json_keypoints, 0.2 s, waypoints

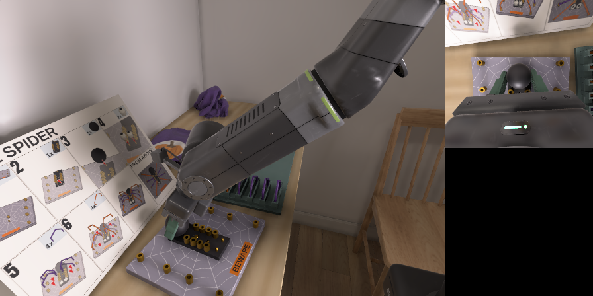R 629 -1 45, 38 -1 -92, -4 -100 0, 50. Base. Camera 392 351 459, 30 -82 -48, -94 -33 -2
{"arm": {"points": [583.3, 1.2, 155.7, 630.8, 34.3, 44.9, 628.1, -35.4, 44.9]}, "base": [0.0, 0.0, 0.000]}

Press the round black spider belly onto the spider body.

{"arm": {"points": [583.5, 1.4, 149.7, 630.0, 28.2, 38.6, 627.8, -28.7, 38.6]}, "base": [0.1, 0.2, 0.000]}
